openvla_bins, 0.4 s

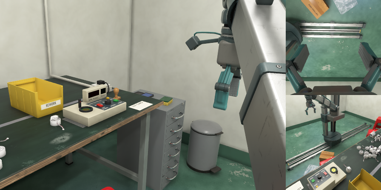R 184 15 543, -5 95 32, 52 -25 82, 96. Base. Camera 473, 5 -95 -31

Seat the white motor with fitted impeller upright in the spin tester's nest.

128 128 128 128 128 128 255 126 75 148
